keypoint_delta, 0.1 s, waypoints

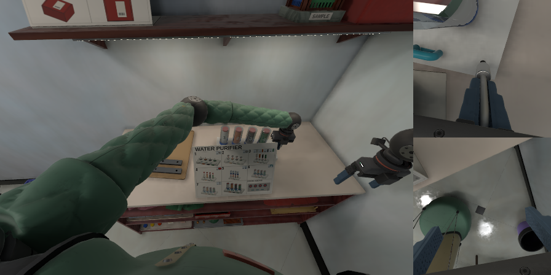R 531 498 235, 0 100 0, 99 0 -12, 110. L 418 692 551, 1 100 0, 100 -1 -6, 8. Base. Head 7 47. Camera 814, -1 74 68, 100 1 0

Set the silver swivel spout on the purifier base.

R501501500 L500509500492499500508499499 B500500500 E501497
